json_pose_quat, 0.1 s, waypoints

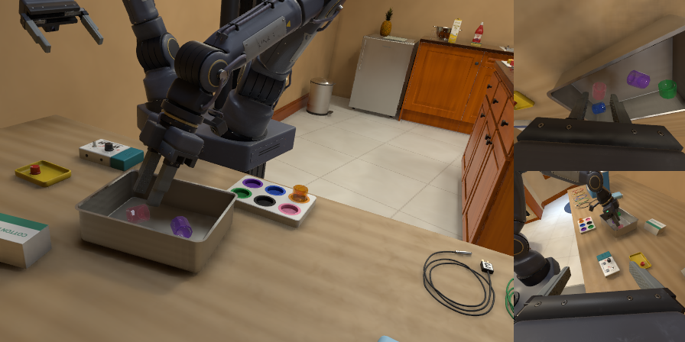R 444 -49 1051, -1 83 -56, 99 -6 -11, 110. L 569 336 877, 40 -11 -91, 27 96 0, 40. Camera 955 786 1202, -77 -48 -42, -57 81 11
{"right": {"position": [0.444, -0.049, 1.051], "rotation": [0.353, -0.662, -0.586, -0.307], "gripper": 0.110}, "left": {"position": [0.569, 0.336, 0.877], "rotation": [0.211, 0.134, 0.968, -0.029], "gripper": 0.040}}

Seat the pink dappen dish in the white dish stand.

{"right": {"position": [0.444, -0.048, 1.051]}, "left": {"position": [0.575, 0.334, 0.846], "rotation": [0.212, 0.132, 0.968, -0.032]}}
